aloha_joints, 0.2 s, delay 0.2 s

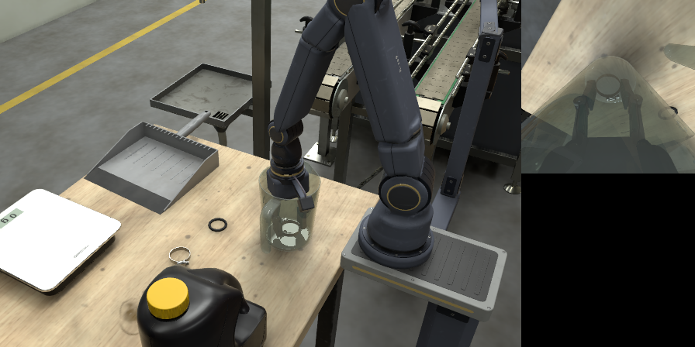R joints -9 16 -13 146 8 23 29, 325 -10 33, -7 0 -100, 64 76 -5, 40. Camera -18 732 782, 39 -70 -60, -88 -48 0
[-0.164, 0.273, -0.222, 2.553, 0.147, 0.399, 0.511, 0.42]

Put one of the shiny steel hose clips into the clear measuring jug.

[-0.163, 0.274, -0.219, 2.557, 0.150, 0.392, 0.509, 0.57]
